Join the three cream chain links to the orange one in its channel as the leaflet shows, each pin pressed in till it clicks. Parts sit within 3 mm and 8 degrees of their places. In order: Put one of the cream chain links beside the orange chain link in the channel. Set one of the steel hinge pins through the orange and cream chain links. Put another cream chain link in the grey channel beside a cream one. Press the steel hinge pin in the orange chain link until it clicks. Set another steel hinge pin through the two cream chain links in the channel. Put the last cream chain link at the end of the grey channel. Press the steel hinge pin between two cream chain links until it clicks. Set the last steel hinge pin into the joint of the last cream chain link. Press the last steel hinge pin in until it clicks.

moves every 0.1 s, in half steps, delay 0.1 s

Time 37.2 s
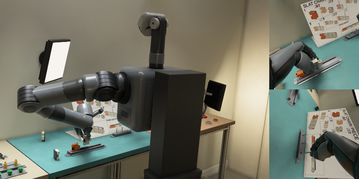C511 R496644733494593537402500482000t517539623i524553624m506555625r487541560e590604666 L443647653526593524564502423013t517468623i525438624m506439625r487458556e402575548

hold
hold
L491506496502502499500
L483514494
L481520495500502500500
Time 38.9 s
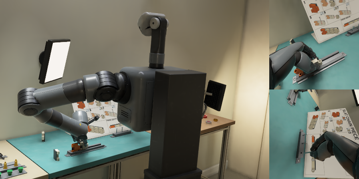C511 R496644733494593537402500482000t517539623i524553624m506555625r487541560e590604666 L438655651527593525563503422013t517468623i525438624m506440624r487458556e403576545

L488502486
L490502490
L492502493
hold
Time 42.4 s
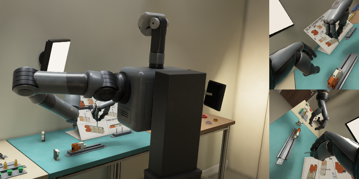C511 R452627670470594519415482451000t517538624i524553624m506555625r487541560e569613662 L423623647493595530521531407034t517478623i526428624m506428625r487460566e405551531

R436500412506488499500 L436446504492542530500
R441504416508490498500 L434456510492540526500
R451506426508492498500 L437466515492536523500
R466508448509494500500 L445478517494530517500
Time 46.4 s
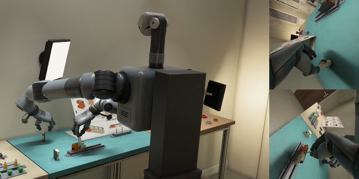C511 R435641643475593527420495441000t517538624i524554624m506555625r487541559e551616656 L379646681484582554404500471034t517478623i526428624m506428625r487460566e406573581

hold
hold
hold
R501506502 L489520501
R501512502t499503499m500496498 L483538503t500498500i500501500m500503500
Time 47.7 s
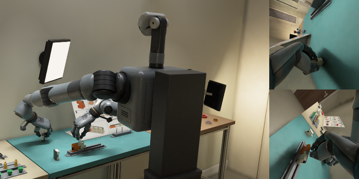C511 R435644643475593527420495441009t517534624i525559624m506560625r487541560e551616656 L377657681484583554404500471018t517471623i525436624m506438625r487460566e412579590

R503476505m500503500r500499505 L499500498m500505500
R507472512r500500504 Lt500501500i500504500m500500499
R511482519i500501500 Lt500498499i500499500m500502499
R511494519 Lt500493498i500501499m500503498r500500499
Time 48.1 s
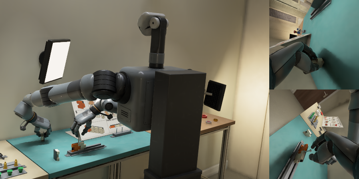C511 R436638645475593527420495441019t517528623i525564625m506565624r487540566e552615658 L377657681484582554404500471015t517471624i525439625m506440625r487460566e412579590

R507500512 Lt501489497i500502499m500505498r500500497
Lt501489498i500504499m500506498
Lr500500497
Lr500500497
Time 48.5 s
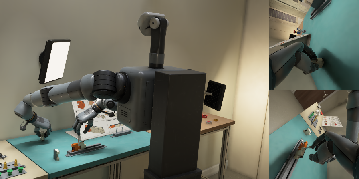C511 R437638647475593527420495441020t517528623i525565625m506565624r487540567e553614658 L377657681484583554404500471013t517469623i525438624m506441625r487460563e412579590

Lr500500497
R500504500 Lr500500497
R501508497
R501512497 Lr500499497
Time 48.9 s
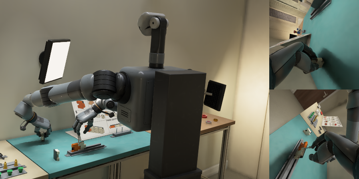C511 R437639647475593527420495441020t517528623i525565625m506565624r487540567e553615658 L377657681484583554404500471013t517469624i525438624m506441625r487460560e412579590

R502516499
R502516499
R503518501e502510492 Lr500499499
R501514502
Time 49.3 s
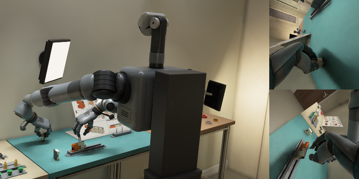C511 R437642647474593527420495441019t517528623i525564624m506565624r487540567e554616657 L377657681484582554404500471013t517469624i525438624m506441625r487459558e412579590

hold
Ri500502501 Lr500499499
hold
R501508502i500503501
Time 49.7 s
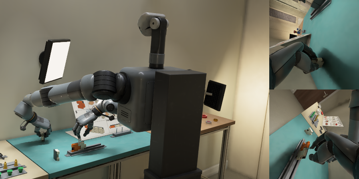C511 R437642647474593526420495441019t517528623i525564624m506565624r487540567e554616657 L377657681484582554404500471013t517469624i525438624m506441625r486458557e412580590

R498518501
R498528501
R498536501i500504501
R499540503
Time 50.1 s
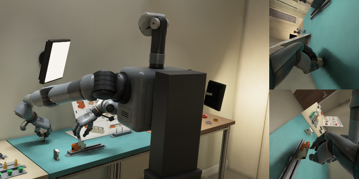C511 R437644646474593526420494441019t517528623i525563624m506565624r487540567e554617656 L377656681484582554404500471013t517469624i525438624m506441625r486457557e412580590

R501536502i500505501
R501530502i501506501
R501522502i501507502
hold
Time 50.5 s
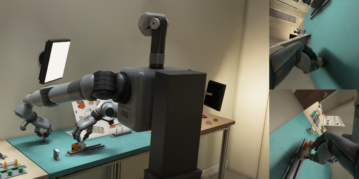C511 R437648646473593526420494441019t517528623i525562623m506565624r487540567e554617655 L377656681484582554404500471013t517469624i525438624m506441625r486457557e412580590

Ri501508503
Ri501509502
R502518503i501509502 L498498501
R502508503i501510502 L500478496497498499500
R501494502i501510503 L500460488495496498500e468466456
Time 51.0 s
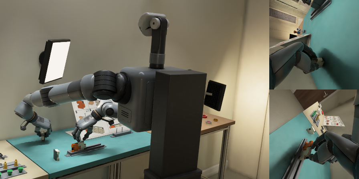C511 R437648647474593526420494441020t517528623i525564624m506565624r487540567e555617656 L377654680484583553404500471013t517469624i525438624m506441625r486457557e410578587

R500478500 L504460479489486497500e465456446
R501462502i500501500 L511466471484476495500e466454441
R513458518497500502500i500494499 L518464455483466491500e467442426
R525462541491502505500i499493498 L525456440484460488500
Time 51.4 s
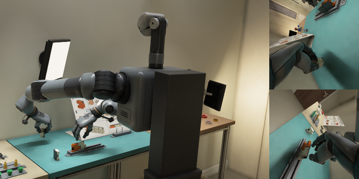C511 R437642647475593526420495441023t517528623i526571626m506565624r487540567e555616658 L378648675480588543409499459013t517469624i525438624m506441625r486457557e403567574

R542474570486506508500t500501500 L533452428489456488500
R558488594486508508500 L539454423495454487500
R564498604491508508500 L545456421498454485500e504422401
R562500601494510506500e563490510 L550460426503456485500e512426412
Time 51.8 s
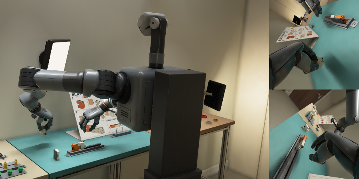C511 R447638664470594519418485445019t517529623i525565624m506565624r487540567e568613662 L384638659475592530428503430013t517469624i525438624m506441625r486457556e400550552

R546502573497508502500 L542474448505470488500
R527502544500506500500 L532486471504482491500
R516500532 L522494483502486495500
R516502532502504499500 L519494485502488495500
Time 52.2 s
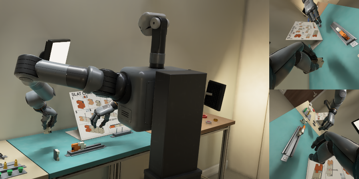C511 R456638679469593519415482450019t517529623i525565624m506565624r487540567e575611663 L393632648476593527446510416013t517469624i525438624m506441625r486457556e403542542

R518502531 L521492484503488494500e509480483
R520500530500504500500 L520492482502486496500e509486479
R520498530500504500500 L523490484502488496500e508502473
R519500529502504499500 L529496486503488494500e506522462
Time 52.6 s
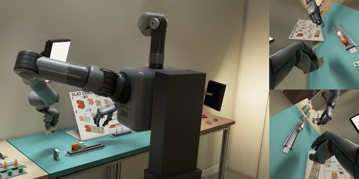C511 R460638685470593520414483452019t517529623i525565624m506565624r487540567e578610664 L396631645477594526454513412013t517469624i525438624m506441625r486457556e405540537

R519500533502504496500 L529498490506486494500e505534465
R520502535502504496500 L531500489506486494500e506534462
R522500534503506498500 L533498488505486493500e507530468
R522500534503506498500 L530498488503484494500
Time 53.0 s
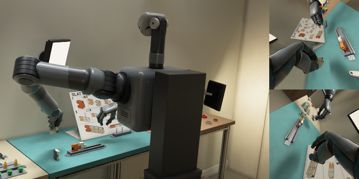C511 R464638692472593523412485454019t517529623i525565624m506565624r487540567e581609665 L403630642479594527463518409013t517469624i525438624m506441625r486457556e406547529

R523500537502504496500 L532498491504484495500
R536502560505508493500 L554504497506474490500
R550504584508512491500 L579508506505462485500e499550494
R550510584510512490500 L589512519504454486500t500491497i500505498e491568517
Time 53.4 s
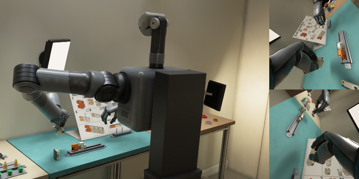C511 R473638706479593528409491460019t517529623i525565624m506565624r487540567e584605667 L416631641481595525486523404013t517469624i525438624m506441625r486457556e407554525

R542518570507512489500 L588514533501454490500
R527526547507510492500 L581520541493454495500
R513530527505506493500 L575524547484452500500
R504522511 L571528547476456507500
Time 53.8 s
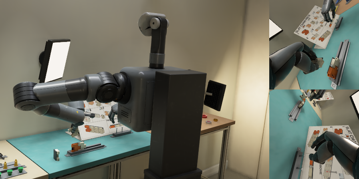C511 R479643717486593534406498466019t517529623i525565624m506565624r487540567e584604668 L431635647479596516518520404013t517469623i525439624m506441625r486457556e404579540

R502508503 L563532547471458514500e531604660
L555534545467462519500e542570663
L548534540466468522500e553544654
L536532530467474523500e558528626
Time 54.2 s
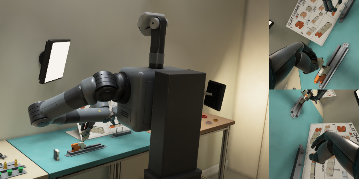C511 R480645718488593534406500466019t517529623i525565624m506565624r487540567e584604668 L445643657467593484549502413013t517469623i525439624m506441625r486457556e413596574

L525530523470478524500e558522598
R499500498 L515528514478486517500e546514566
L509528508485492511500
L504518502
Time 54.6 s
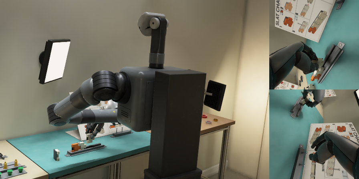C511 R480645718488593534406500466019t517529623i525565624m506565624r487540567e584604668 L449649660459583463559494420013t517469623i525439624m506441625r486457556e423600589

L500506500498500501500
hold
Li500503500
R500502500
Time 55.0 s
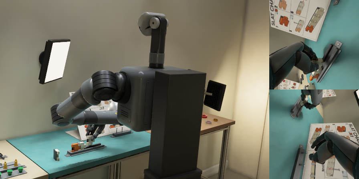C511 R480645718488593534406500466019t517529623i525565624m506565624r487540567e584604668 L449650660458583463560494420013t517469623i525439624m506441625r486457556e424600589

R500510500 L498508497502500499500
R500522500 L498518492502500496500
R502528499 L498522492502500495500
R502528499i500499500m500498500 L498520497
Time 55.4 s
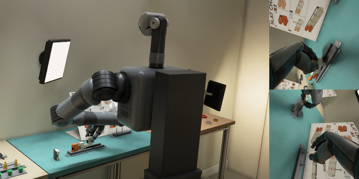C511 R480648718488593534406500466019t517529623i525565624m506565624r487540567e584605667 L448652659460584464559494420013t517469623i525439625m506441625r486457556e423601587

R500524500t499503500i500496500m500495500 L499520498
R500520500 L500518500
R500514500t500503500i500496500m500495500 L498516497
R499508498t500503500i500496500m500495500
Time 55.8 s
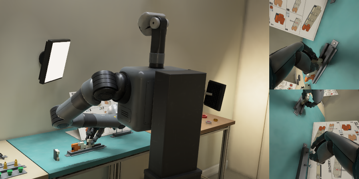C511 R480653718488593534406500466013t517531623i525562624m506561624r487540567e583606666 L448656660460584464559494420013t517469623i525439625m506441625r486457556e424602587

Rt500503500i500496500m500495500
Rt500503500i500495500m500495500
Rt500503500i500495500m500495500
Rt500504500i500495500m500495500
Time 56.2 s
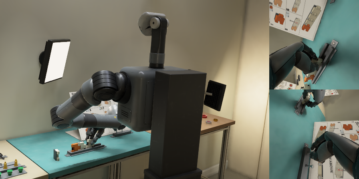C511 R480654718488593534406500466005t517534623i524557625m506555625r487540567e583606666 L448656659460584464559494420013t516469623i525439625m506441625r486457556e424602587

Rt500499500i500495500m500500499
Rt500503499i500499499m500498498
Rt500504498r500500497
Rt501506499m500497500
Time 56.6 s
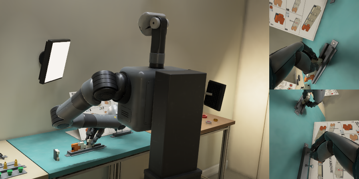C511 R480654718488593534406500466002t517534623i524553624m506554624r487540567e583606666 L448656659460584464559494420013t516469623i525439625m506441625r486457556e424602587

Rr500500497
Rt500503500i500498500m500497499r500500497 Lt502491498i500504498
Rr500501498
hold
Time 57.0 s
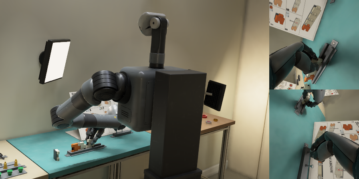C511 R480654718488593534406500466001t517536624i524554624m506553625r487541562e583606666 L448656659460584464559494420013t517469623i525439624m506441625r486457556e424602587

hold
R498500501 L500504500
hold
hold
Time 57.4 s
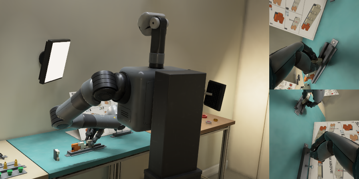C511 R480654718488593534406500466001t517535624i524554624m506553625r487541562e583606666 L448656659460584464559494420013t517470623i525439624m506442625r486457556e424602587

R500494500 L494504494
R498486501 L489504488500498500500
R498476501 L486502487
R500466500 L485502486
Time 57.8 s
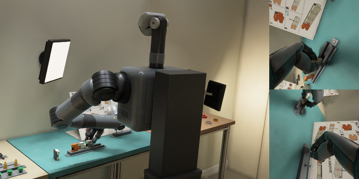C511 R480651718488593534406500467001t517535624i524554624m506553625r487541562e584605667 L447656658461585464560494420013t518469623i525439624m506442625r486457556e423602585

R499460498 L488502486
R498460497 L491500492
R500474500 L495500496
R501492502
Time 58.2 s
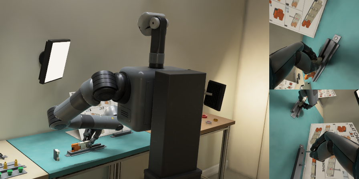C511 R480643718488593535406500466001t517535624i524554624m506553625r487541562e584603669 L445656656461584464560494420013t518469623i525439624m506441625r486457556e422602583

hold
hold
hold
hold
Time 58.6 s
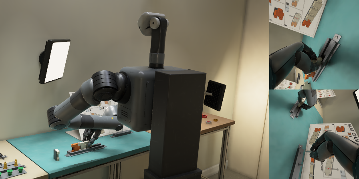C511 R480643718488593534406500466001t517535624i524554624m506553625r487541562e584603669 L445656656461584463560494420013t518469623i525439624m506441625r486457556e422602583

hold
R502500499
hold
Rt499504499i500499500r500500499
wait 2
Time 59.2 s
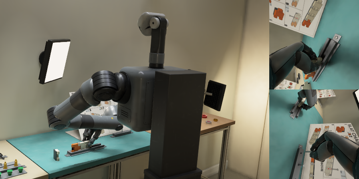C511 R480643718488593534406500466001t517536624i524554625m506553625r487541561e584603669 L445656656461584463560494420013t518469623i525439624m506441625r486457556e422602583

hold
L503502501
hold
hold
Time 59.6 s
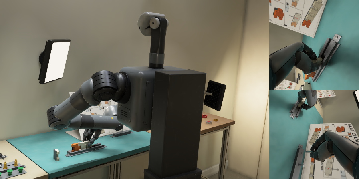C511 R480643718488593534406500466001t516536624i524554625m506553625r487541561e584603669 L445656656461584464560494420013t518469623i525439624m506441625r486457556e422602584

hold
Lt500495499i500502500m500503499
Rt500504498i500499499 L500500500t501500500i500501500m500501500
Lt500501500i500499500m500499500
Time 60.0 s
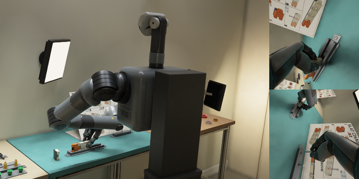C511 R480643718488593534406500466001t517536623i524554624m506553625r487541561e584603669 L445656656461584464560494420014t518470624i525438624m506441625r486457556e422602584

Lt500502500i500498500m500498500
Rt500504499 Lt500502500i500497500m500497500
Lt500503500i500497500m500497500
Ri500498500m500497499r500500499 Lt500508500i501491500m500488499r500501504
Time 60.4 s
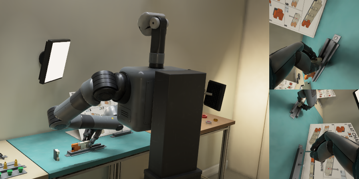C511 R480643718488593534406500466001t517536623i524554624m506553625r487541561e584603669 L445657656461584463560493420020t518473624i525435624m506437625r486457557e422602584

Lt500506500i501493500m500490499r500502506
Rt501504499 Lt499504500r500503507
Ri500498499 Lr500501505
Lr500500504
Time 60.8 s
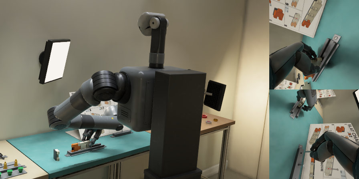C511 R480643718488593534406500466001t517536623i524554625m506553625r487541560e584603669 L445657656461584463560493420033t517478624i526429624m506428624r487460564e422602584

hold
Rt500503500i500499500 Li500499501r500500502
L500498500
Rr500500501 L500494500
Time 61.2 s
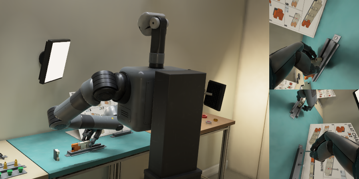C511 R480643718488593534406500466001t518536624i524554625m506553625r487541560e584603669 L445656656461584463560494420034t517478624i526428625m506428624r487460566e422602584

L499490498
L499480498e493490504
L500468500
R500498500 L500458500502502499500
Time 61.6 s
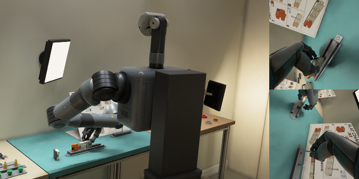C511 R480643718488593534406500466001t518536624i524554625m506553625r487541561e584603669 L445651656461585464560494420034t517478624i526428625m506428624r487460566e421600584

L498452497505502497500
L496456493513506490500
L494468490522514483500
R496488493 L489470485531522478500
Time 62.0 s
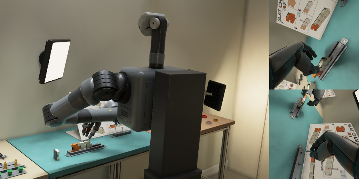C511 R480643718488593534406500466001t518536624i524554625m506553625r487541561e585603669 L444643655465590475555498416034t517478624i526428625m506428624r487460566e415597577

R490466483499498503500 L487466482537530477500e449460393
R481452462495494507500 L483462475538538478500
R470450439493490511500 L478458469536542482500
R459456424493488511500 L471462461530546488500
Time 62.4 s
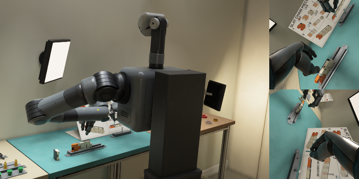C511 R476634710482593531407494463001t518536624i524554625m506553625r487541561e585603669 L441635652478597508532515406034t517478624i526428625m506428624r487460566e405586551

R453464414491488512500 L464466456526552492500
R451474410490488510500 L458474450516554500500
R449484407491488508500 L453482446508556509500
R447490406492488507500 L452490444497556515500
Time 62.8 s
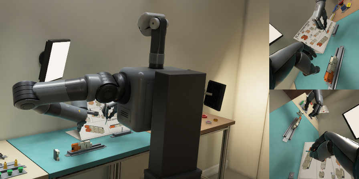C511 R465628690472593523412485455001t518536624i524554625m506553625r487541561e581606667 L432629642485595528492528404034t517478624i526428625m506428624r487460566e406560526

R447492406495490503500 L450502444488554519500
R453494417497492499500 L454510452485546518500
R466498441502494499500 L466510469488532511500
R475498457502496499500 L474510478491522508500
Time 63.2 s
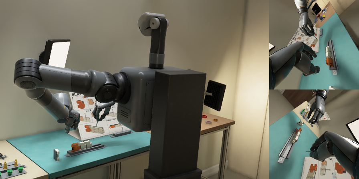C511 R455627673470594519415484450001t518536624i524554625m506553625r487541561e573609666 L423630632482595526458516411034t517478624i526428625m506428624r487460566e410543522

R480498461501496497500e473508492 L479510480491518508500
R479498459502496496500 L482512480492520509500
R477498460504498495500 L481516479492522509500
R476500458506498494500 L482522476491524508500
